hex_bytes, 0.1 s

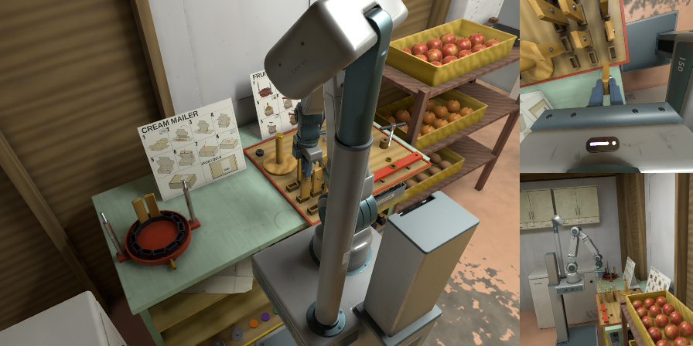R 113 811 893, 0 100 0, 37 0 -93, 11. Base. Camera 1005, -3 67 74, 100 5 0

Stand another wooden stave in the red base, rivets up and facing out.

6AE81B796810805937FFF800800800
